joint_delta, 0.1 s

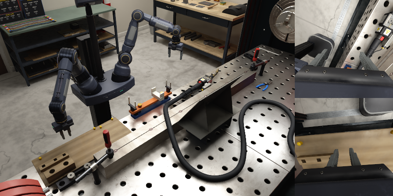R joints 8 36 -44 86 11 53 -48, 384 -503 956, 0 1 -100, -1 100 1, 31. L joints 58 7 16 90 -19 72 -107, 275 529 1101, 0 0 -100, 94 35 0, 92. Torso joints 558. Base. Camera 1516 -765 1988, -63 50 -59, 64 77 -2

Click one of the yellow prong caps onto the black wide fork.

R583536505412531537436497 L500501500500498500501500 B500500500
